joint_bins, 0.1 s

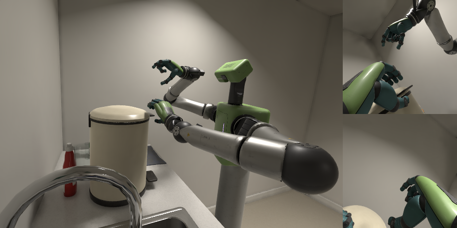R joints 100 23 -50 126 36 -85 63, 447 38 538, 71 41 -57, 50 27 82, 47, tips 15 4 123, 15 89 124, 6 44 74, -10 40 66, -21 39 59. L joints 112 78 -111 134 79 18 10, 444 110 363, 51 -77 -38, -13 36 -92, 42, tips 15 -19 125, 21 -76 125, 4 -76 125, -12 -76 122, -27 -79 109. Camera 417 863 496, -5 -98 -17, -100 4 7

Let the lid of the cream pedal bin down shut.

128 128 128 128 128 128 128 125 128 128 128 128 128 128 128 128 128 128 128 128 128 128 128 135 140 126 133 101 125 157 181 128 129 128 128 127 128 128 127 128 128 125 128 128 128 128
